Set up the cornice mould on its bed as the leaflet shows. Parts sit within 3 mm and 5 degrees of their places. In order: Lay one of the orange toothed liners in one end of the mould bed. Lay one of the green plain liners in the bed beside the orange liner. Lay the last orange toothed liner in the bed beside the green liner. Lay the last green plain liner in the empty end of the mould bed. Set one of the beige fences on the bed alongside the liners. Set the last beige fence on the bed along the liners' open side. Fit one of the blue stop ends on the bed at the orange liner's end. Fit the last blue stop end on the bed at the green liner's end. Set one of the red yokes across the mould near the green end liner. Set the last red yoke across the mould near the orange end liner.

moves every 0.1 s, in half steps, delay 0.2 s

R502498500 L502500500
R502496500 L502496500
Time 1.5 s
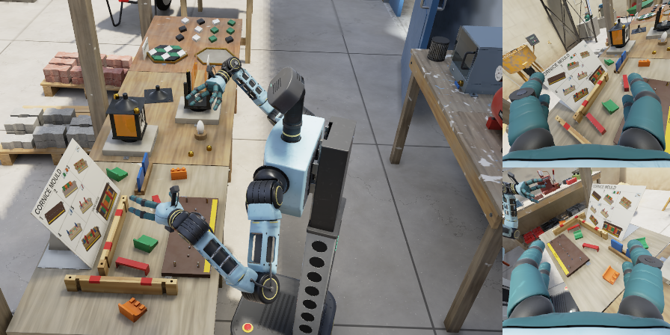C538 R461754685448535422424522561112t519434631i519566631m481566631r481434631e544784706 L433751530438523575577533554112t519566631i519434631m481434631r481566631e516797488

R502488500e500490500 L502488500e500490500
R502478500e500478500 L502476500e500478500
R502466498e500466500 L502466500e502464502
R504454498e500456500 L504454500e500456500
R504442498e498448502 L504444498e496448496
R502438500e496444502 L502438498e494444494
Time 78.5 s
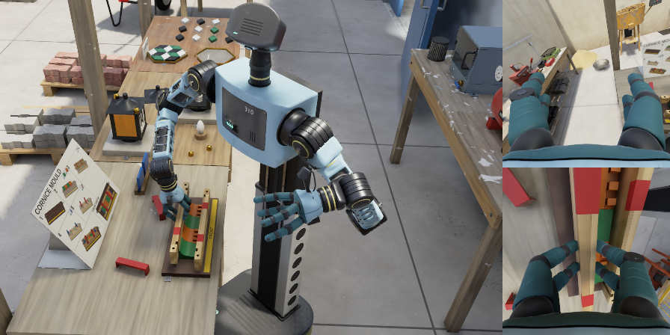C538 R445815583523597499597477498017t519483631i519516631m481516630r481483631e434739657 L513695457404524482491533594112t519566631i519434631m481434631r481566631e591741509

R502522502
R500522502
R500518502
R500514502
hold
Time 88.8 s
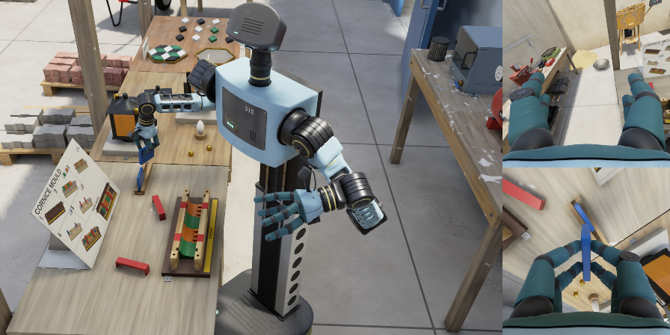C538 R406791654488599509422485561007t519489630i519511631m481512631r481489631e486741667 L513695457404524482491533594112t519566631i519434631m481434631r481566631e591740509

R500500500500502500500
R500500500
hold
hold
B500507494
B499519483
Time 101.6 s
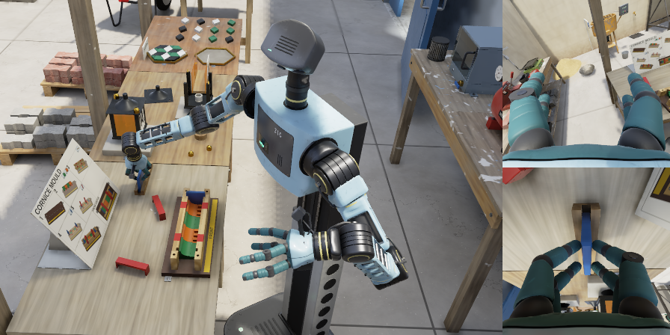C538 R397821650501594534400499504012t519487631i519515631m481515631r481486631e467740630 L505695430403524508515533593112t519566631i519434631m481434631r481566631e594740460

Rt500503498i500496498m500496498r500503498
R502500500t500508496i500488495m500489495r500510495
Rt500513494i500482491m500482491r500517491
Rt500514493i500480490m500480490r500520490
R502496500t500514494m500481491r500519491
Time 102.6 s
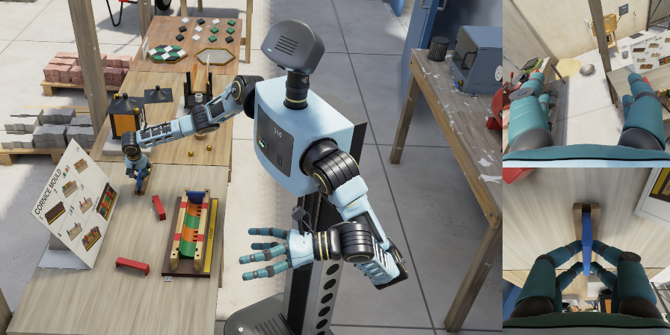C538 R397818649501594534400499504006t519490631i519512631m481512631r481489631e469740632 L505695430403524508515533593112t519566631i519434631m481434631r481566631e594740460

R513446469496486502500
R521456443492476504500
R530466419490466504500
R536474402490460504500e543500532
R541480394490456504500
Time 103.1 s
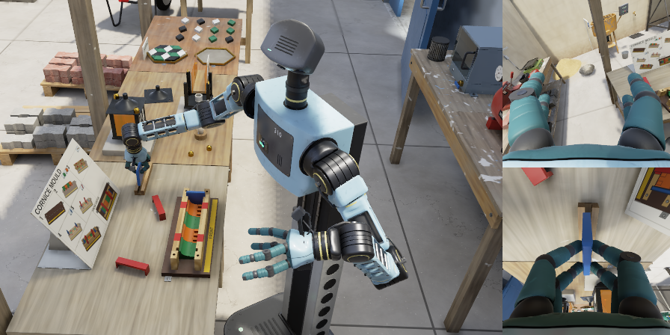C538 R399808643496595531400497494006t519490631i519512631m481512631r481489631e476739640 L505695430403524508515533593112t519566631i519434631m481434631r481566631e594740460

R543482390490454504500
R547484390490454504500
R549482390492454502500
R553482390494454502500
R557480387496452502500
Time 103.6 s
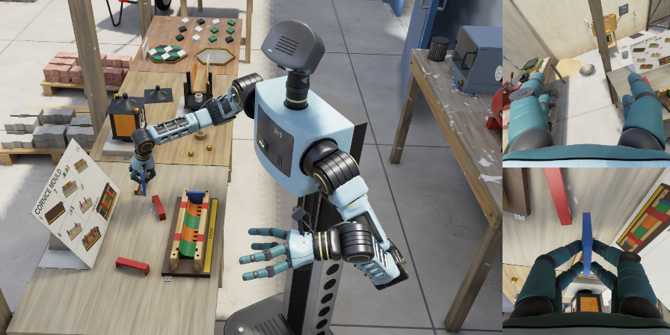C538 R407803620483596522408492462006t519490631i519512631m481512631r481489631e483740644 L505695430403524508515533593112t519566631i519434631m481434631r481566631e594740459

R559480387498452502500
R561480389498452502500
R561480391498454502500
R563480393500452500500
R565480395500452502500
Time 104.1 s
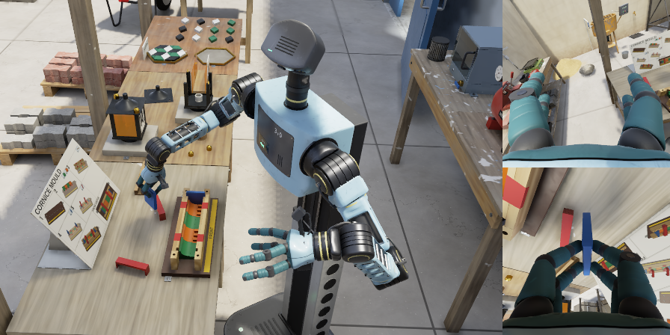C538 R419799595475596513427490433006t519490631i519512631m481512631r481489631e485741643 L505695430403524508515533593112t519566631i519434631m481434631r481566631e594740459

R567480397502452502500
R571482397502454502500
R574486399504454502500
R574490403506454502500
R576496404508454504500
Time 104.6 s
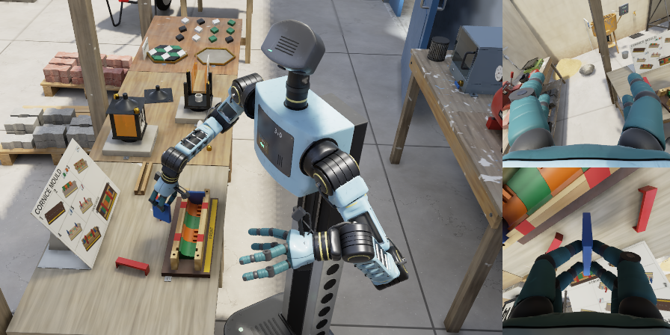C538 R433795572470595505455491411006t519490631i519512631m481512631r481489631e483745637 L505695429403524508515533593112t519566631i519434631m481434631r481566631e594740459

R576502406508456504500
R572510415510460504500
R563516427510466504500
R548520446508474502500
R532520465504482502500
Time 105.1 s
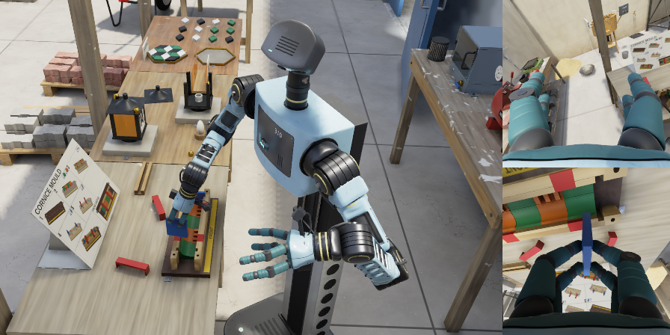C538 R449795552467594502486497401006t519490631i519512631m481512631r481489631e482752624 L506695429403524508515533593112t519566631i519434631m481434631r481566631e594740459

R519516483
R510510494
hold
hold
hold
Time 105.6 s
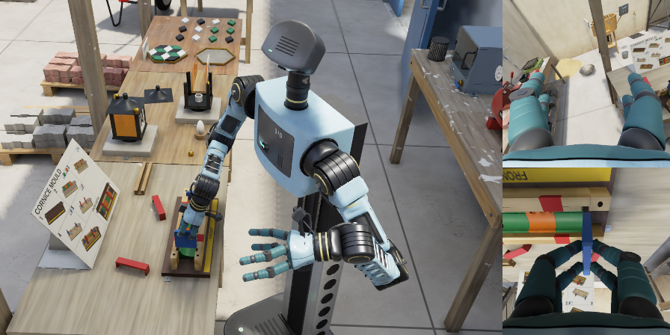C538 R455799545465594501497500400006t519490631i519512631m481512631r481489631e482754620 L506695429403524508515533593112t519566631i519434631m481434631r481566631e594740459

hold
hold
R500500504
R500500506
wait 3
R500510504500496498500
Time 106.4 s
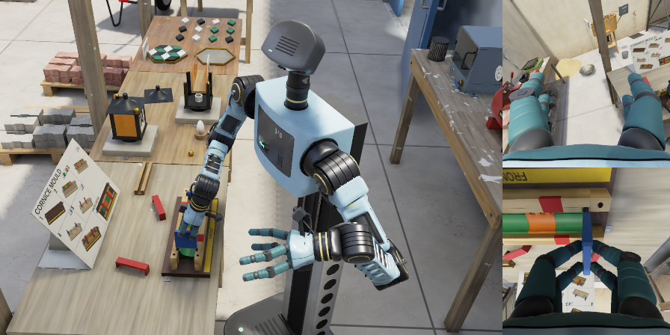C538 R454799545466594501496500400006t519490631i519512631m481512631r481489631e482754620 L506695429403524508515533593112t519566631i519434631m481434631r481566631e594740459

R500520506500492498500
R500526506
R502524506
R502524504
R502528504
